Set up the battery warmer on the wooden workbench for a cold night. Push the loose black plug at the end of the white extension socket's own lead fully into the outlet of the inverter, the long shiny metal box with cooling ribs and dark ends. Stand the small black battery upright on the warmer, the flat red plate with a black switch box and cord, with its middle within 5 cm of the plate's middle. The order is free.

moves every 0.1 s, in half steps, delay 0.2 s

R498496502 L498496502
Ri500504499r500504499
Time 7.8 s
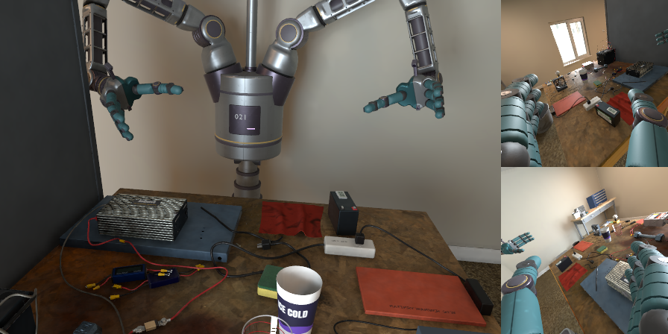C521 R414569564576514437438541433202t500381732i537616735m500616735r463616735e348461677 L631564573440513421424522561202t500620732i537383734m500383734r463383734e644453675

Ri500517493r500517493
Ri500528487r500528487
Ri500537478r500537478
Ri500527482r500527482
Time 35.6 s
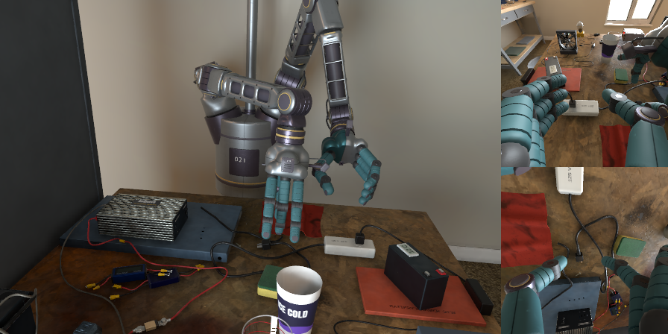C521 R520640499491599489496488401080t500444732i537662709m500552735r463664706e468553604 L573616514490542410401500511081t500556732i537448734m500447734r463447734e560476630

R480512504500498504500 L494498505
R492502505
L498496502
hold
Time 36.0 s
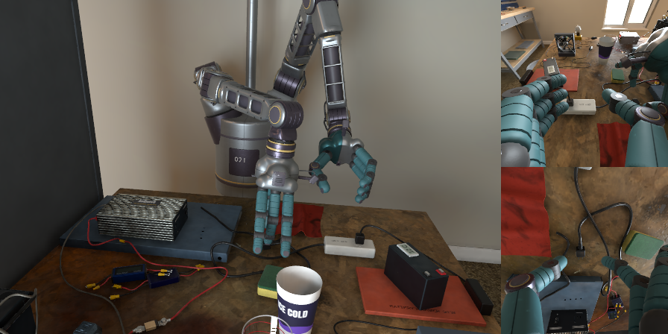C521 R514646499489599492501492400080t500444732i537662709m500552735r463664706e467556603 L572617516489540409401500512081t500556732i537448734m500447734r463447734e560477629

hold
hold
R496496504
R497496506 L498496502
hold
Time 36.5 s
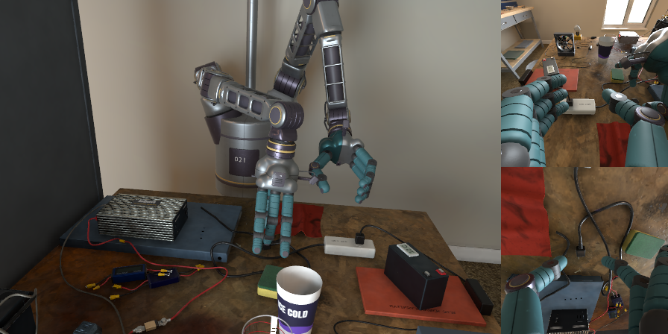C521 R514646499488599491501491400080t500444732i537662709m500552735r463664706e467555603 L572617516489541409401500512081t500556732i537448734m500447734r463447734e560477629

L496496500
hold
L498496502
Rt500502500i500502498m500498500
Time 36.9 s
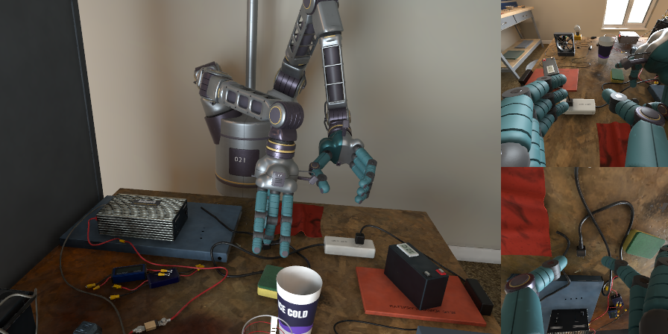C521 R513646499488599491501491400080t500444732i537662709m500552735r463664706e466555603 L571617516489541409401500512081t500556732i537448734m500447734r463447734e560477629

R498500504t500508500m500492500
R499506506t500512500m500488500
R499512506500498500500t500512500i500503497m500488500
R499514506t500512500m500488500
R499518508t500512500m500489500
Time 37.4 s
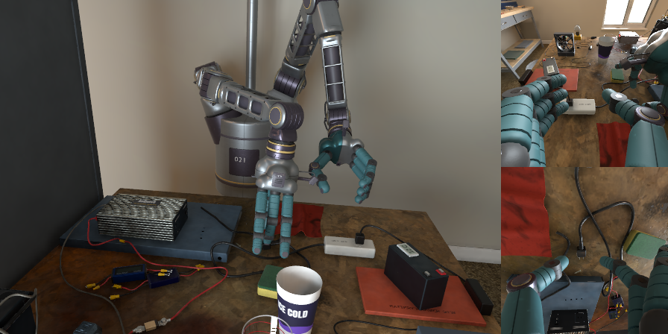C521 R514647499488599491501491400064t500452732i537661710m500544735r463664706e466556603 L572617516489541409401500512081t500556732i537448734m500447734r463447734e560477629

R499522508500500502500t500506499i500503497m500491498r500497502
R499522508502498502500t500501500i500504496m500499500r500499500
R499518506t500501500m500499500r500501499
R498514504t500511497i500502498m500485496r500497503
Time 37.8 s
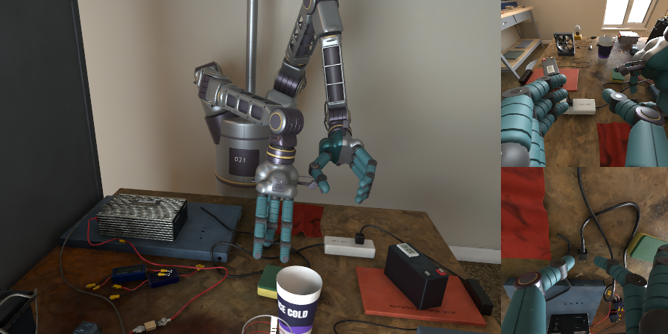C521 R514651500488599491502491400042t500463732i537660711m500533734r463664707e465558603 L572617516489541409401500512081t500556732i537448734m500447734r463447734e560477629

R498510502t500501500i500505495m500500501r500501499
R498508502t500505499i500505496m500495499r500499501 L498496502
R498506502t500498501i500506494m500507502r500503498
R498504502t500499501i500506494m500504501
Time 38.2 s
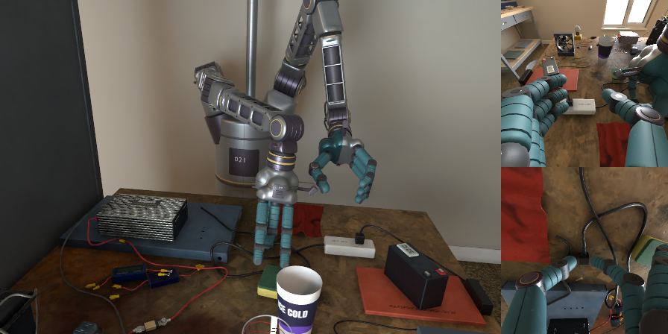C521 R514655500487599492503493400028t500468730i537658713m500524732r463662709e467560603 L572617516489541409401500512081t500556732i537448734m500447734r463447734e560477629

R498502502i500503497
R498504502
Rt500498501
hold
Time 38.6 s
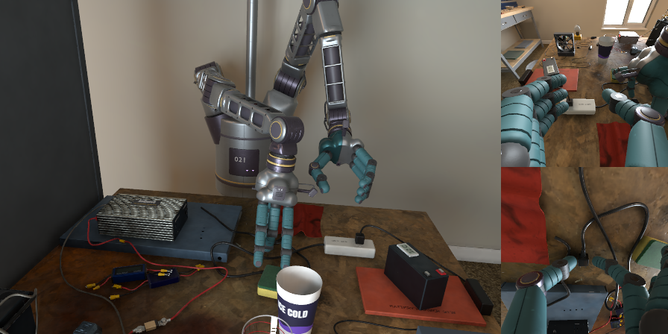C521 R514656500487599493503493400036t500467731i537664706m500531734r463665706e469561603 L572617516489541409401500512081t500556732i537448734m500447734r463447734e560477629

Rt500498502
hold
R502500504498502500500t500497502
R505496506498506500500
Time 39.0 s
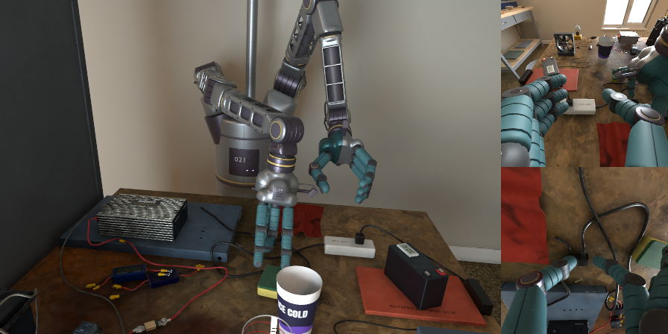C521 R514656500487599493503493400035t500467732i537664706m500531734r463664706e470561603 L572617516489541409401500512081t500556732i537448734m500447734r463447734e560477629

hold
R502498504t500497501
hold
hold
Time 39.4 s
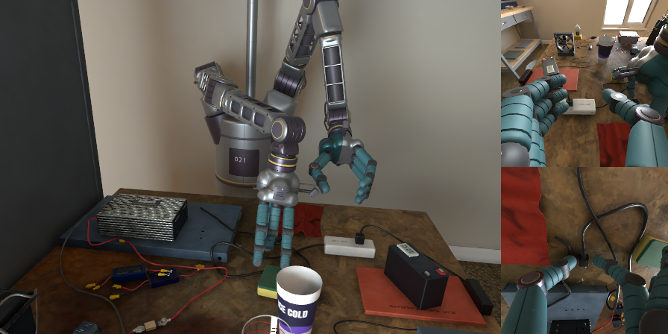C521 R515656500487599493500493400037t500466732i537664706m500531734r463664706e471561604 L572617516489541409401500512081t500556732i537448734m500447734r463447734e560477629

Rt500511500i500500499m500491501r500504496
hold
Rt500510499m500490500r500503497
Rr500500499
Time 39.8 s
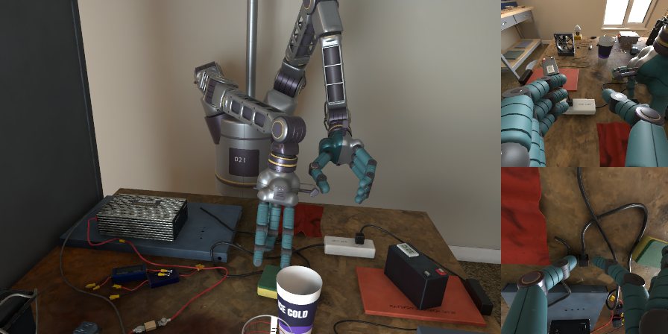C521 R515656500487599493500493400025t500472733i537663706m500526735r463667704e471562604 L572617516489541409401500512081t500556732i537448734m500447734r463447734e560477629

R496494504t500506498m500492497r500499501
Rt500508497m500488496r500498502
Rt500510497i500500501m500485495r500497502
Rt500512496m500484494r500498502
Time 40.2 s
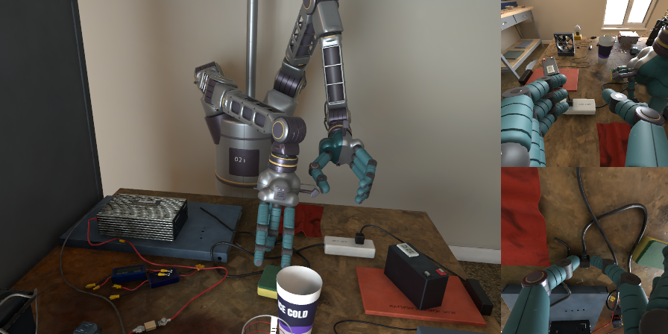C521 R515656500487599493500493400022t500474733i537664706m500524736r463667703e470561604 L572617516489541409401500512081t500556732i537448734m500447734r463447734e560477629

Rt500514496m500484494r500498501
Rt500515495
hold
hold
R494490505t500510496i500496504m500482493r500499502 L487498506500504500500t500495500i500505500m500505500r500505500
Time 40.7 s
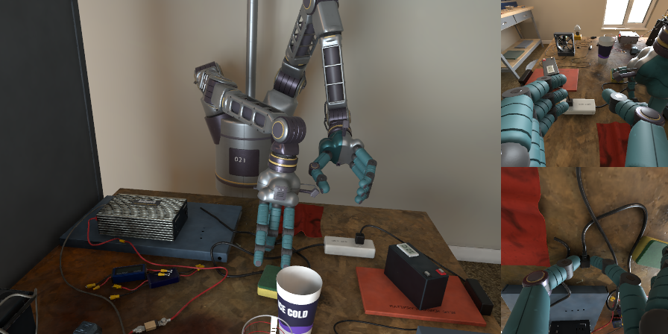C521 R515656500487599493500493400020t500477732i537664706m500525736r463663706e470561604 L572617516489541409401500512081t500556732i537448734m500447734r463447734e560477629

R490482505t500520491i500490508m500466485r500496504 L473500511500508500500t500489500i500511500m500511500r500511500
R480470504t500529487i500490508m500454477r500491508 L452502517500512500500t500488500i500512500m500512500r500512500
R472460505i500490508r500490508 L432504524500516500500t500489500i500512500m500512500r500512500
R456456505500502500500i500490507r500490508 L411508530500520500500t500488500i500511500m500511500r500511500
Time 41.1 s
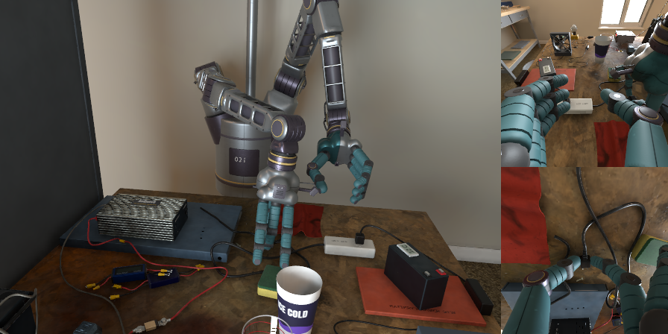C521 R514654500487599492500492400019t500477732i537658712m500524735r463661709e469560603 L568617517486541410401500515068t500550732i537454734m500454735r463454734e560477629

R442460504500506504500t500528487i500490507r500490507 L399510535500524500500t500498500i500501500m500501500r500501500
R426470506501510506500i500489507r500490507 L393512536500526500500t500489498i500505499m500506499r500505499
R416478507503512508500i500489507r500489507 L393512536500528500500t500497500i500503500m500503500r500503500
R406484504503514508500i500489506r500489507 L389512536500528502500t500496500
